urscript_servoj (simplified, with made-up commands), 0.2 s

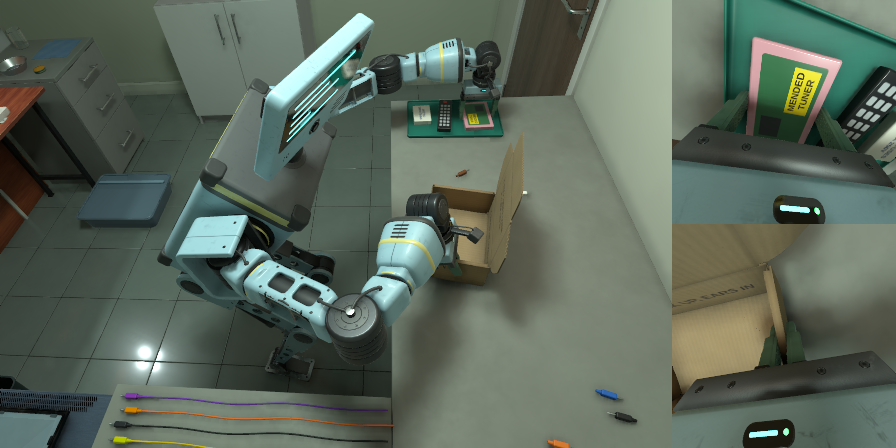R joints 138 31 -94 107 -104 86 82, 573 -115 52, 40 -4 -91, -8 -100 1, 9. L joints 129 50 -85 43 -94 96 -88, 630 550 20, 0 0 -100, -99 -15 0, 91. Torso joints 248. Base. Camera 478 -726 927, -19 62 -76, 98 19 -9
right: servoj([2.4118, 0.5387, -1.6392, 1.8741, -1.8075, 1.4972, 1.4236])
right: rq_move(235)
left: servoj([2.2581, 0.8661, -1.4894, 0.7578, -1.6372, 1.6758, -1.5340])
left: rq_move(44)
set_torso([0.248])
set_base([0.000, 0.000, 0.0000])

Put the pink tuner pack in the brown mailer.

right: servoj([2.4100, 0.5340, -1.6461, 1.8723, -1.8129, 1.4995, 1.4236])
right: rq_move(240)
left: servoj([2.2555, 0.8629, -1.4907, 0.7518, -1.6378, 1.6741, -1.5360])
left: rq_move(49)
set_base([0.000, 0.000, -0.0003])
